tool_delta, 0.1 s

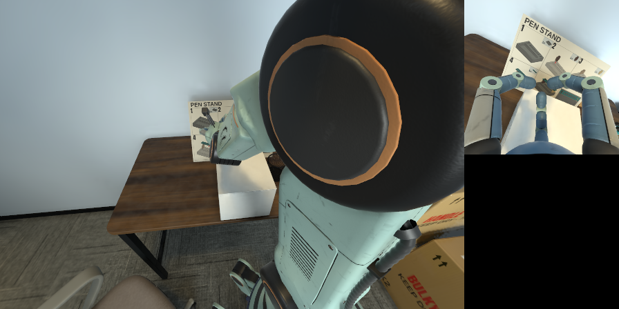R -56 370 558, -16 36 92, 99 8 14, 21, tips 0 -19 133, 16 9 132, -16 9 133. Base. Head -58 42. Camera 1384, 0 67 74, 100 0 0

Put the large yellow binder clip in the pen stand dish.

R470447487510489504499t500499500i499500500m500500499 B500500500
